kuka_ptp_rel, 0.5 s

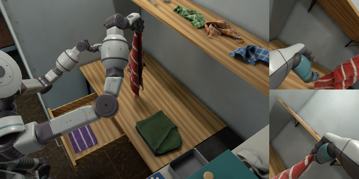R joints 124 17 -60 73 47 -69 27, 941 42 1493, 54 3 -84, 78 37 51, 0, tips 21 53 153, 33 64 156, 7 61 154. L joints 59 32 -1 92 70 -59 48, 875 302 1158, 29 -90 -31, -95 -30 -1, 43, tips 22 -26 153, 30 -89 155, 6 -89 154. Torso joints 473. Base. Camera 235 -977 2212, 39 58 -71, 84 -54 2

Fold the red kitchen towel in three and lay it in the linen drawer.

R: PTP_REL {A1 -0.92, A2 1.12, A3 2.66, A4 -0.80, A5 11.56, A6 3.44, A7 -18.13}
L: GRIP(42.4)
